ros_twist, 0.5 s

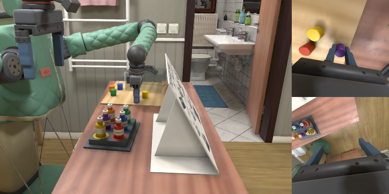R 557 -684 318, 0 0 -100, 0 -100 0, 110. L 621 -62 26, 0 0 -100, 9 -100 0, 28. Camera 882 -1206 453, -18 93 -34, 98 19 1

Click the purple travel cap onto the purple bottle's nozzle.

right_twist: {linear: {x: 0.000, y: 0.000, z: 0.000}, angular: {x: 0.00, y: 0.00, z: 0.00}}
right_gripper: {position: 0.110}
left_twist: {linear: {x: -0.005, y: -0.036, z: 0.058}, angular: {x: 0.01, y: -0.04, z: 0.00}}
left_gripper: {position: 0.000}
